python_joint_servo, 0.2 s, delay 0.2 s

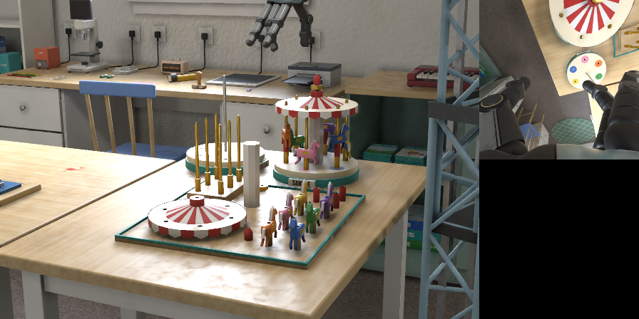R joints 23 56 8 112 -27 14 -82, 621 -161 340, 0 0 -100, 0 100 0, 101, tips 0 -68 176, 30 119 162, 0 57 178, -30 120 161. Torso joints 931. Base. Camera -811 1410 575, 70 -67 -26, -70 -72 -1
arm.servo_j([0.398, 0.975, 0.139, 1.948, -0.476, 0.252, -1.427])
arm.gripper.move(0.101)
arm.move_thumb(0.000, -0.068, 0.176)
arm.move_index(0.030, 0.119, 0.162)
arm.move_middle(0.000, 0.057, 0.178)
arm.move_ring(-0.030, 0.120, 0.161)
torso.move(0.931)
base.move(0.000, 0.000, 0.000)

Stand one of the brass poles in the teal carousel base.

arm.servo_j([0.398, 0.974, 0.138, 1.950, -0.477, 0.249, -1.426])
arm.gripper.move(0.071)
arm.move_thumb(0.000, -0.054, 0.176)
arm.move_index(0.030, 0.124, 0.157)
arm.move_middle(0.000, 0.038, 0.178)
arm.move_ring(-0.030, 0.124, 0.157)
base.move(-0.084, 0.000, 0.000)
